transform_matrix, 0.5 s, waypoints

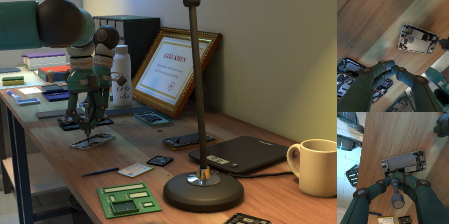R 496 -99 66, 0 -1 -100, 94 35 0, 4, tips 0 -11 145, 12 10 146, -12 11 146. L 555 29 49, -29 -12 -95, -70 -65 29, 0, tips 0 4 145, 12 -4 146, -12 -5 146. Base. Camera 172 -1256 391, 43 87 -25, 90 -45 -2
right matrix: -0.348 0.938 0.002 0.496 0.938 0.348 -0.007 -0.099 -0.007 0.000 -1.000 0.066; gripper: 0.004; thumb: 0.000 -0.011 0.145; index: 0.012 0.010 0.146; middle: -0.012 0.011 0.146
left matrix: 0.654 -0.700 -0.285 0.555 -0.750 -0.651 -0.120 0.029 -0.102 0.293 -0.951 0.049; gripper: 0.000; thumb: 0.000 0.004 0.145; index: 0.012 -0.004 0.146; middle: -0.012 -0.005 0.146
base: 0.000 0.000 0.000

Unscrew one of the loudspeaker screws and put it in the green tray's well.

right matrix: -0.348 0.938 0.000 0.496 0.937 0.348 -0.008 -0.100 -0.007 -0.002 -1.000 0.067; gripper: 0.000; thumb: 0.000 0.009 0.135; index: 0.012 -0.005 0.139; middle: -0.012 -0.007 0.137
left matrix: 0.654 -0.700 -0.286 0.555 -0.750 -0.651 -0.120 0.029 -0.102 0.293 -0.951 0.049; thumb: 0.000 0.002 0.144; index: 0.012 -0.001 0.145; middle: -0.012 -0.004 0.146
